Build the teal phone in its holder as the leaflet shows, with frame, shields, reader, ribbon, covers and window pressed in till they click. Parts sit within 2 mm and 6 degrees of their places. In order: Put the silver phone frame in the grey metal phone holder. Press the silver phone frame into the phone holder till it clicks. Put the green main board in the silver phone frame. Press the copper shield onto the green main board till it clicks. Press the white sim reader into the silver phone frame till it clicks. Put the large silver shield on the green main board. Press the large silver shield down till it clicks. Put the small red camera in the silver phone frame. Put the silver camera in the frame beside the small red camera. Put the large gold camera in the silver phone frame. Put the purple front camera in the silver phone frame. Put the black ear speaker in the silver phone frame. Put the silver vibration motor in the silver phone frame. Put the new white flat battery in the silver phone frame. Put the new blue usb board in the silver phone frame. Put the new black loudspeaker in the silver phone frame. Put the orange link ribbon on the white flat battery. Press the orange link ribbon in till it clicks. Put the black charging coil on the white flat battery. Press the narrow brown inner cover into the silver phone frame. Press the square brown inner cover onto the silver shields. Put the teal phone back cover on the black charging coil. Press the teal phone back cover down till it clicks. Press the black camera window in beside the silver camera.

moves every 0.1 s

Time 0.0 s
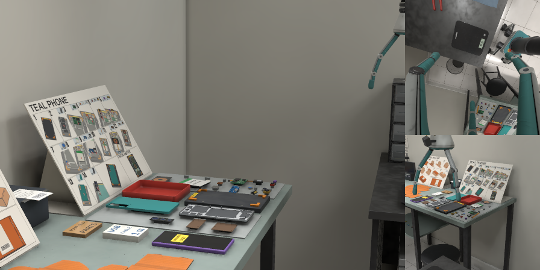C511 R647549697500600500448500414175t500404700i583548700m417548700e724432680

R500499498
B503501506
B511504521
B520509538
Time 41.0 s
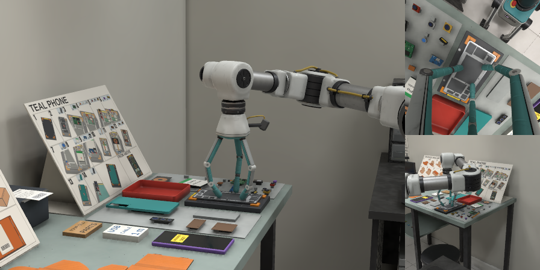C511 R522609635500600500468500405054t500467699i529516700m471517700e584550697

R501502499
R500503499
R500504499
R501505499
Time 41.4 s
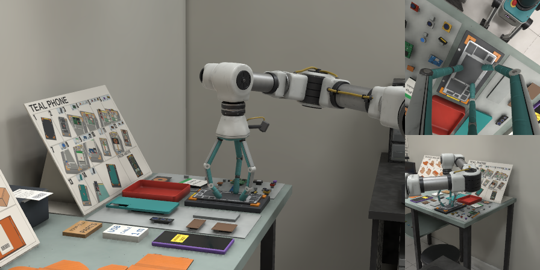C511 R522610635500600500468500405053t500467699i529516699m471516699e584551697

R501507499i500501500
R501509499
R501510499
R501510499
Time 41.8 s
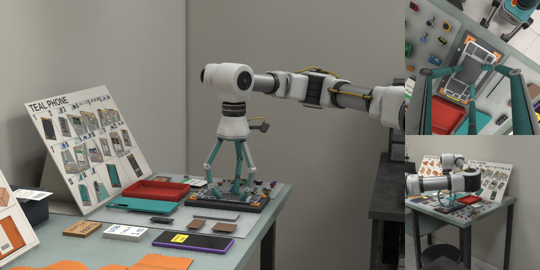C511 R522611635499600500468500405053t500467699i529516699m471516699e584551697

Rt500500501i501502501
R500510500m500501501
hold
hold
R501506499m500502502
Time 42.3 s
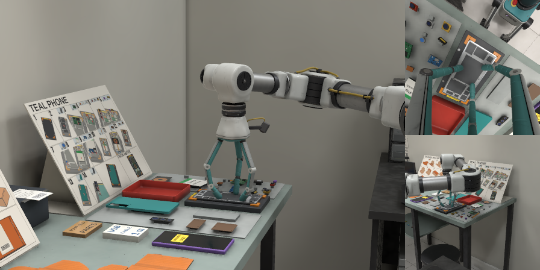C511 R522611635500600500468500405053t500467699i529516699m471516699e584551697

R501502499t500498501i503504502m498503502
R501500499t500497501m497503502e503498502
R501497499i504504502
R501494499500500500500t500497500i504504501
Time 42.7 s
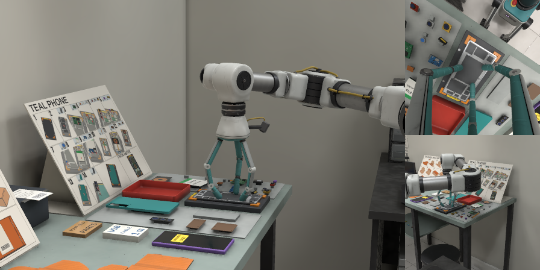C511 R522610635500600500468500405054t500466700i529517700m472517700e584550697

R501491499t500503499i498500500m502499500
R501488500500498500500t500506498i494496498m507496498
R501487501500494500500t500514497i482489495m517490495
R502490505500487500500t500520495i475485492m525485492
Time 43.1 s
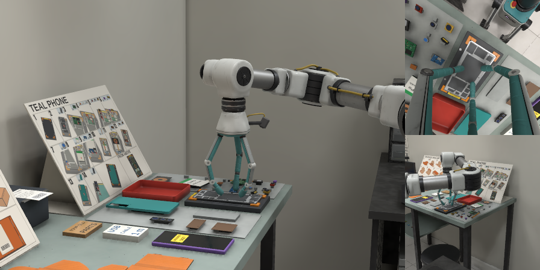C511 R522607636500600500470500404041t500472698i523513698m478513698e584549697

R502494509500480500500t500498501i502501501m498501501
R503497514500471500500t500492503m489506504
R503498518500464500500
R503499521500456500500
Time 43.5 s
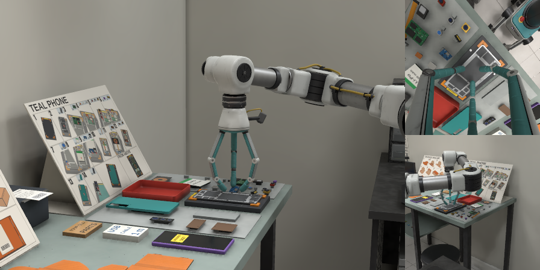C511 R523606640500600500498500400042t500472699i524514699m477514699e587549699

R503499524500450500500
R504499527501445500500
R504498529501441500500e520501512
R505498531500437500500e522501512
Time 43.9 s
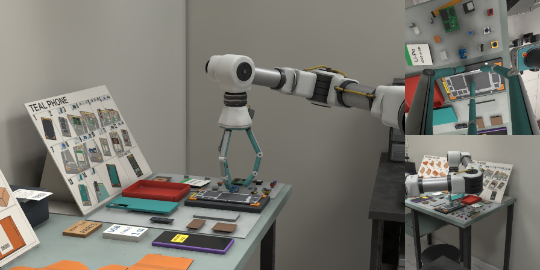C511 R524606649500600500554500416044t500471700i524514699m476514700e593550702

R504498532500434500500e521501511
R505498533500432500500e522503511
R505499533500432500500e521503510
R505498533500432500500
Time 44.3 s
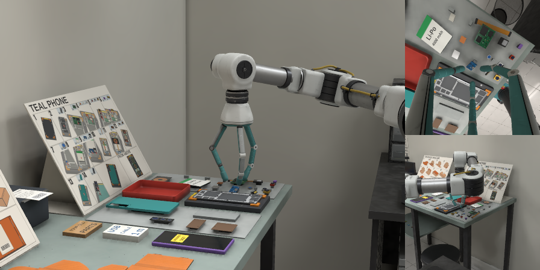C511 R526606660500600500597500475044t500471700i525514699m476514700e600550705

R504498532500433501500
R504498531500436501500
R504499530501439500500
R504499527501443500500
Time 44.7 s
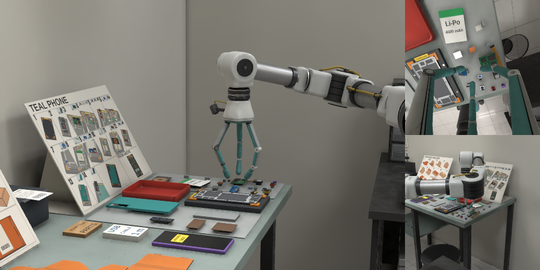C511 R527606669500600499593500538044t500471700i525514699m476514700e606551707

R504498525501447500500
R504498522500454500500
R503498518500460500500
R502499514500469500500e509499503
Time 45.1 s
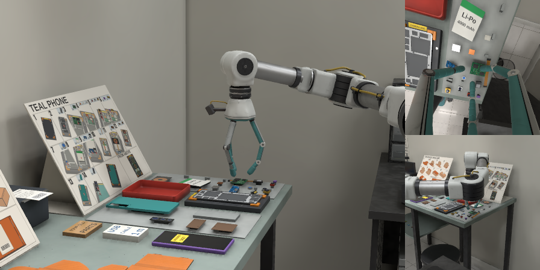C511 R529606677500600500557500582044t500471700i525514699m476514700e610552709

R502500510500476500500
R501501506500485500500
R501502503
R501503500
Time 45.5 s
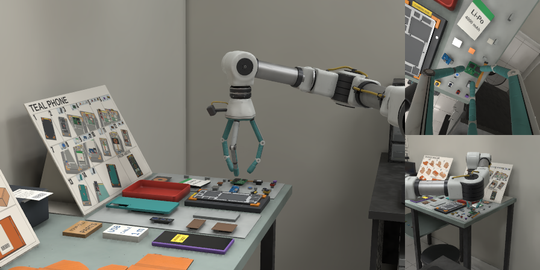C511 R529606681500600500533500594044t500471700i525514699m476514700e612552709

R501502499
hold
hold
hold
R500500499
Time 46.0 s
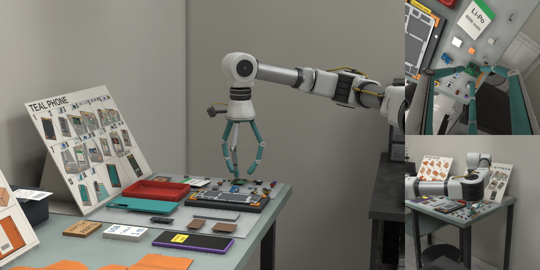C511 R529607681500600500533500595044t500471700i525514699m476514700e612552709

R500501500
R500504500
R500506500
R500509500
